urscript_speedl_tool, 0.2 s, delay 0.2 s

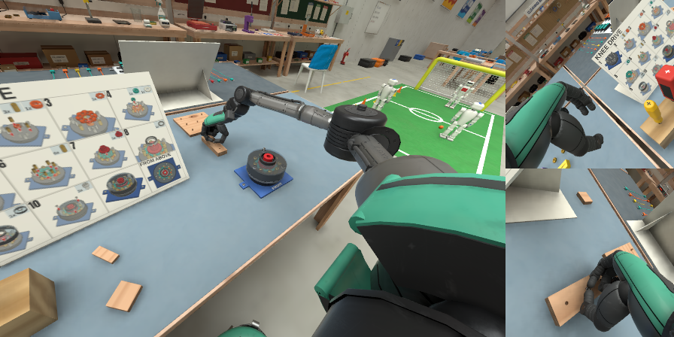R -92 412 584, 1 100 0, -97 0 26, 0, tips 18 35 106, 19 54 108, 6 43 71, -9 40 63, -21 39 57. L -469 110 -82, -6 98 17, 35 18 -92, 40, tips 15 -19 125, 23 -75 126, 6 -74 125, -10 -41 66, -21 -39 60. Base. Head -42 33. Camera 1230, 9 66 74, 99 -14 0

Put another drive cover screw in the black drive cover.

speedl(in_tool([0.000, 0.001, -0.010, 0.00, 0.00, 0.00]), a=5) # right
rq_move(254) # right
set_thumb([0.000, 0.000, 0.000]) # right
set_index([0.000, 0.000, 0.000]) # right
set_middle([0.000, 0.000, -0.008]) # right
set_ring([0.000, 0.000, -0.008]) # right
set_little([0.000, 0.000, 0.000]) # right
speedl(in_tool([0.000, 0.000, 0.000, 0.00, 0.00, 0.00]), a=5) # left
rq_move(148) # left
set_thumb([0.000, 0.000, 0.000]) # left
set_index([0.000, 0.000, 0.000]) # left
set_middle([0.000, 0.000, 0.000]) # left
set_ring([0.000, 0.000, 0.000]) # left
set_little([0.000, 0.000, 0.000]) # left
set_base([0.000, 0.000, 0.00])
set_head([0.00, 0.00])
